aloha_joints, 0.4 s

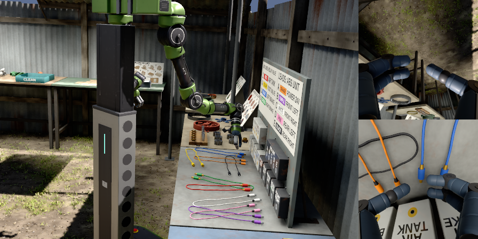R joints 12 17 66 -33 -107 -41, 509 -392 62, 9 -15 -99, 87 49 0, 24, tips 0 -21 129, 12 20 131, -12 20 131. L joints 26 -16 122 -35 -81 -103, 373 420 184, 25 4 -97, -17 98 0, 24, tips 0 21 130, 12 -20 131, -12 -20 131. Torso joints 821. Base. Camera -1310 -1676 766, 69 68 -24, 71 -70 5
[0.455, -0.276, 2.128, -0.604, -1.421, -1.798, 0.19, 0.000, 0.021, 0.130, 0.012, -0.020, 0.131, -0.012, -0.020, 0.131, 0.217, 0.296, 1.144, -0.581, -1.859, -0.718, 0.19, 0.000, -0.021, 0.129, 0.012, 0.020, 0.131, -0.012, 0.020, 0.131, 0.821, 0.000, 0.000, 0.000]

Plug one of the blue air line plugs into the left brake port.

[0.456, -0.277, 2.130, -0.603, -1.421, -1.799, 0.18, 0.000, 0.021, 0.130, 0.012, -0.020, 0.131, -0.012, -0.020, 0.131, 0.231, 0.384, 0.944, -0.540, -1.797, -0.623, 0.20, 0.000, -0.021, 0.129, 0.012, 0.020, 0.131, -0.012, 0.020, 0.131, 0.821, 0.000, 0.000, 0.000]
